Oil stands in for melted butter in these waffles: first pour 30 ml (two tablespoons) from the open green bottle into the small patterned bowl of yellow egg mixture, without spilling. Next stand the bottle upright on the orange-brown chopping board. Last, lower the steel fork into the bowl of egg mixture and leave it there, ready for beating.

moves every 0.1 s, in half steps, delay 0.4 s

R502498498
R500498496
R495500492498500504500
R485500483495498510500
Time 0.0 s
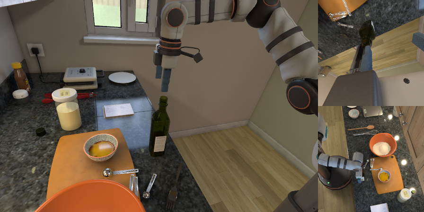C533 R513565374500600500482500598096e578500386

R474498470491498515500
R463494459486500521500
R453490451482500527500
R444484442478502534500
R436476435475504538500
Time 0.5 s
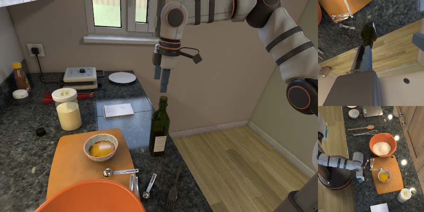C533 R511565373497600498481501598096e578500386

R431466433471506542500
R426456435469510546500
R424444440469516548500
R425432451466522550500
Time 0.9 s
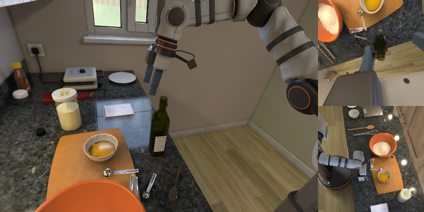C533 R501563362477596485480510597096e577499385

R426424465464530552500
R431418485466536550500
R439418508469540548500
R450422529471546546500
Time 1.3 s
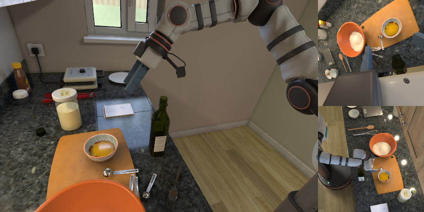C533 R485554349447579469481525595096e577498384

R462430551473554542500
R479442569477558536500
R496454584482560531500
R511466593486562527500
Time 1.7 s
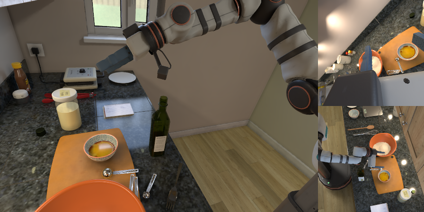C533 R469537345416546471493543590096e577498383

R527478598490564521500
R541488595495564516500
R556496590499562512500
R564500581503560508500
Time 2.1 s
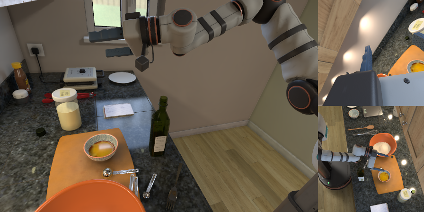C533 R463524360402518505515558580096e577497383

R569502571506556504500
R570504559506550500500
R569504547506546498500
R564500537508540499500
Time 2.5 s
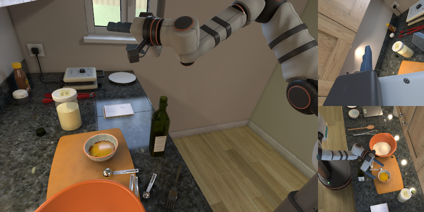C533 R472521381413507548541565564096e578497383

R554498526508532499500
R543500517506524498500
R529500510504516500500
R518500505502510500500
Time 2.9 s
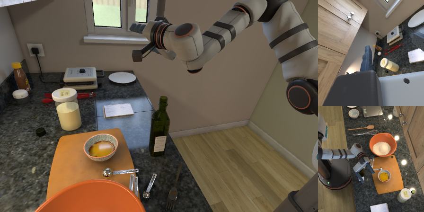C533 R486522395437504577562562548096e577496381

hold
hold
hold
hold
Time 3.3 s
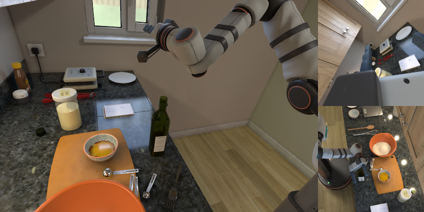C533 R495522399452500588570560539096e577495381

hold
R504496496
R504496494
hold
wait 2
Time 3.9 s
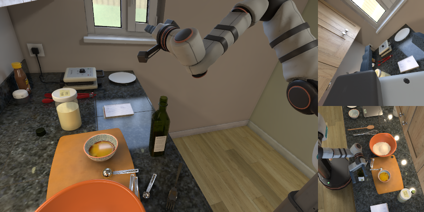C533 R496522400453500589571560537096e577495380

R505498514496500500500
R512498531494498500500
R519502543492498499500
R521504548490498501500
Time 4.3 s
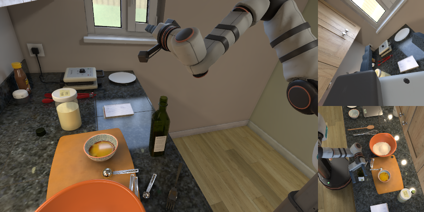C533 R497522399453500589571560537096e577495380

R521508546490498503500
R521514542490498503500
R520518533492498503500
R518522527492498503500
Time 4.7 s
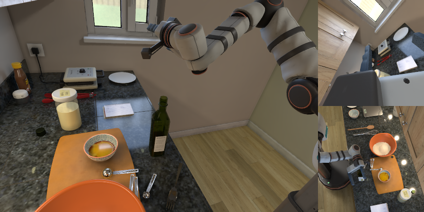C533 R498522406453504588571561535096e582502390

R517528521490498503500
R515532513490498503500
R510532505492500503500
R506532496492500503500e470632464
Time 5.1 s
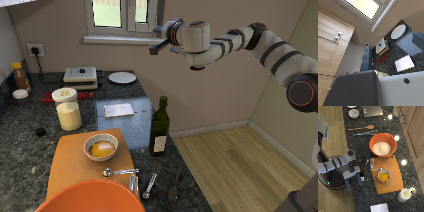C533 R503525416450511586569565532096e588522403

R503532484492498503500e467618458
R500534474490498503500e486558473
R500532470490498501500e479560462
R499530464490498501500
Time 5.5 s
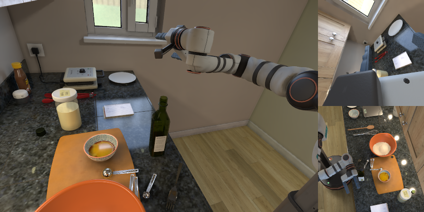C533 R506532419449517584568568528096e587548405

R493524459492502497500
R489520457495506490500
R487520453500510478500
R487520453504516470500
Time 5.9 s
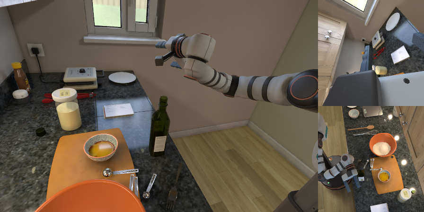C533 R506540415447523581566571524096e581568396

R485526451509518465500
R486532447511518461500
R488544441511514463500
R490556437511508465500
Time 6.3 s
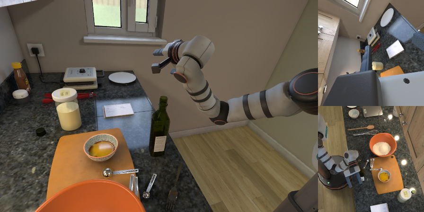C533 R504545406452531582573566518096e566583371

R495568433508502469500
R499576430506498470500
R503580430504496474500
R507580430504494476500
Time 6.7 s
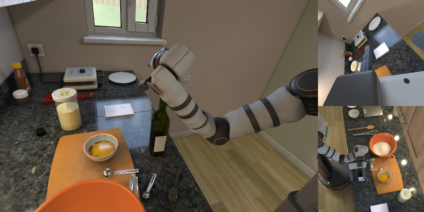C533 R501552394473536589591540511096e558583347

R511574437504492478500
R514564445501494482500
R513550459501496488500
R510534473501496492500
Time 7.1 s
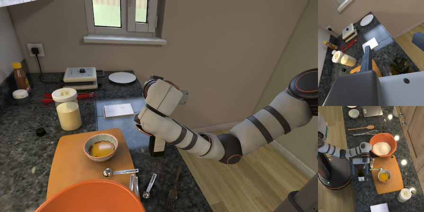C533 R499568379481537591598517513096e562588334

R507520484500498494500
R505510490500498496500
R502504494
hold
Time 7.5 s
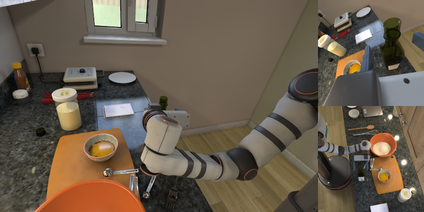C533 R501583367482537591598503518096e570591325

hold
R504514504
R503530510500500500497
R505546516
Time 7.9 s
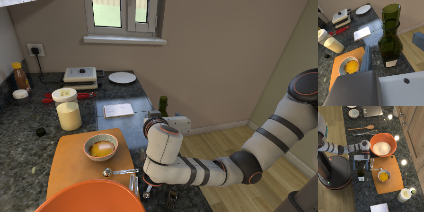C533 R502586365482537591598500519096e572592324

R505554520498500500491
R506558523
R508556523500500500493
R511548517
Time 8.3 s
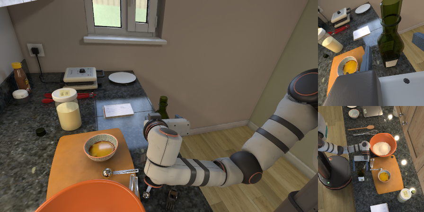C533 R502589366482537591598500520096e573593325

R511538513500498500493
R511526509
R510516507
R508510505
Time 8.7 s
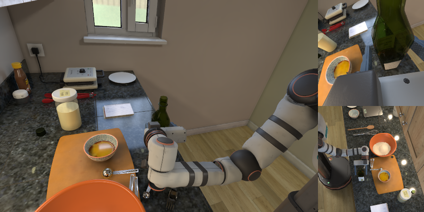C533 R503602371482538591598500519080e577597330

hold
hold
R502500498500502500460
R504500498500502500460
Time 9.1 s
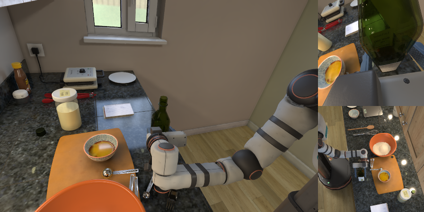C533 R505609374481538591598500520073e580599332

R502498498500500500460
R502498498
R502498498500500500460
R502498498500500500490
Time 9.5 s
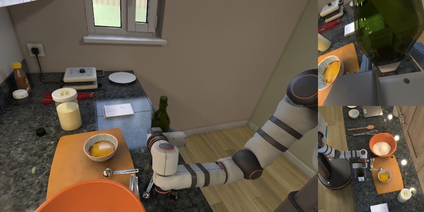C533 R505609374482538591598500520073e580599332

R502498498500500500490
R502498498500500500490
hold
hold
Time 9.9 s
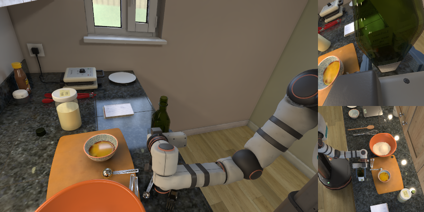C533 R505609374482538591598500520060e580599332

hold
hold
R500486500
R498472504496498500500
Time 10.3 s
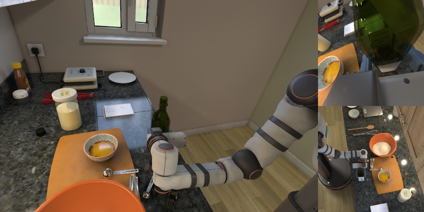C533 R505609374482538591598500520060e580599332

R489464511490494501500
R481464517486490501500
R471472520478486498500
R463480519472482498500
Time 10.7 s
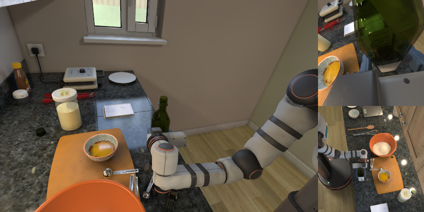C533 R505609374482538591598500520060e580599332

R457484513472476498500
R458486503472472500500
R461488489472468500500
R464490477472466500500
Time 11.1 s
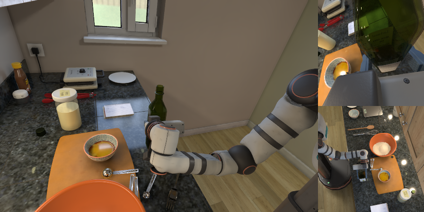C533 R500603378475550583596503527060e576598336

R468494470474466498500
R471496462476464498500
R475498454476462498500
R480498446476462498500
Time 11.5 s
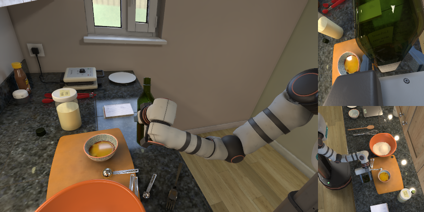C533 R490601380460567562589511545060e571595344

R486500439476462498500
R491500435476462498500
R497502430476462498500
R503502426476462498500
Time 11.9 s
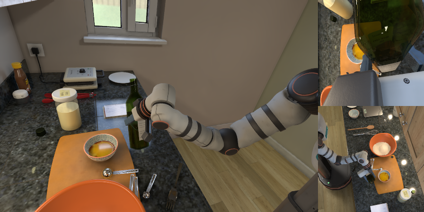C533 R482601372447578534573522565060e569593350

R512504423476462498500
R518504421476462496500
R522502419476462496500
R526500422476464496500
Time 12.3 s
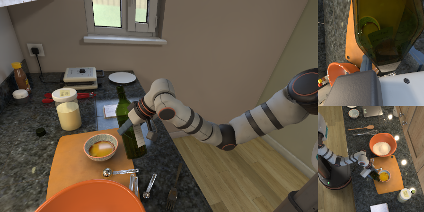C533 R479602358442582503552534578060e569592354

R527500432478470494500
R526502444478476492500
R521506461481482489500
R513510481483490483500
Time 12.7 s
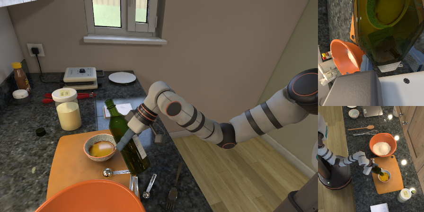C533 R481604344446581475532547582060e570593356

R507510492483496481500
R502510498485500481500
R502510502489500483500
R502506500491500487500
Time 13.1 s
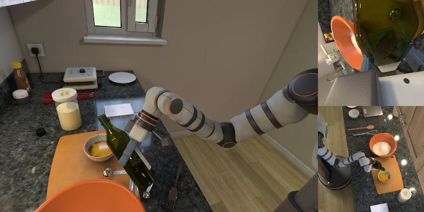C533 R486605329459576449517561578060e570593357

R504502498495500492500
hold
hold
hold
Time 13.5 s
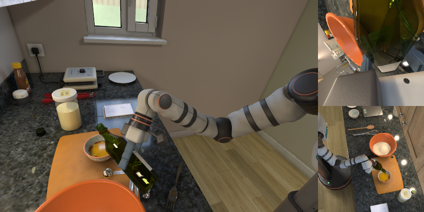C533 R486608329471574439524567570060e567589360

hold
R504496500
hold
hold
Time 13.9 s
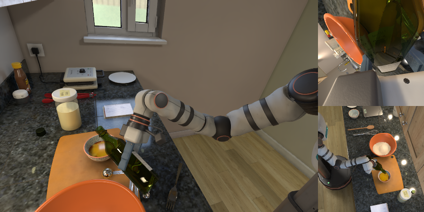C533 R486609329474574438527568569060e566589360

hold
R504496498500502498500
R504496498498502496500
R506500498496500494500
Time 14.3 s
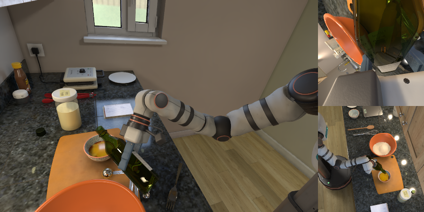C533 R486609329474574438527568569060e567589360

R506502498495500492500
R504500498493500489500
R504498498491500487500
R504492498491500487500
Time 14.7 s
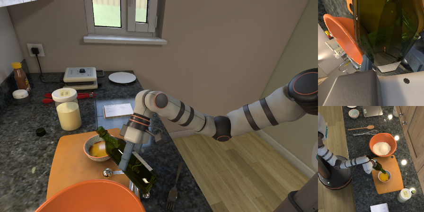C533 R486609329474573437528568568060e566589360

R504486498493500487500
R504482498493500489500
R504480498493500489500
R504480498493500491500
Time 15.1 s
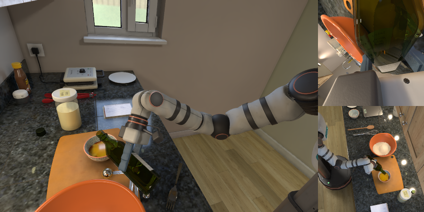C533 R486611329480571433534569564060e565587361

R504482500495500492500
R502484500496500494500
R502486500498500496500
R504490498498500498500
